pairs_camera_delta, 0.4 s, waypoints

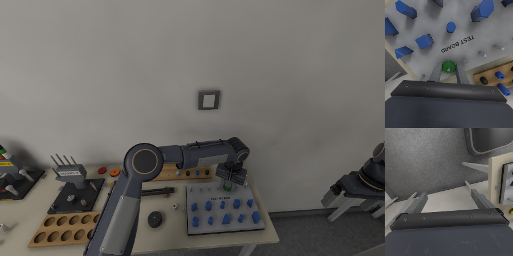R 495 247 509, 0 80 60, -99 -6 8, 110. L 153 254 678, 0 80 60, -90 -26 35, 34. Base. Camera 658, 0 -80 -60

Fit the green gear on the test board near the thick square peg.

R: position x=+0 y=+0 z=+0 | L: position x=+0 y=+4 z=+3 rotation rx=-0.1 ry=-0.2 rz=+0.0 grip=+11 | base forward=+0 left=+0 turn_left=+0.0
